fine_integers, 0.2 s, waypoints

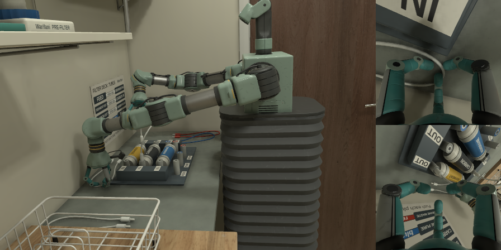R 609 -169 163, -9 54 -84, -4 84 55, 33, tips 0 -24 133, 21 12 133, -21 12 132. L 672 205 0, 0 1 -100, -79 62 0, 21, tips 0 18 133, 16 -9 133, -16 -9 132. Base. Camera 136 1293 552, 15 -95 -27, -99 -14 -6
60866,-16881,16318,1015,-29427,-8728,3306,0,-2443,13256,2142,1232,13275,-2105,1246,13227,67162,20481,-45,-13767,28201,68,2070,0,1813,13273,1599,-925,13257,-1612,-899,13214,0,0,0

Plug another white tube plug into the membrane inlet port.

60909,-16868,16303,1016,-29423,-8721,3309,0,-2494,13281,2169,1264,13295,-2095,1248,13217,67079,20469,-225,-13769,28240,70,1272,0,1371,13274,1206,-679,13256,-1216,-699,13267,2,-9,-2
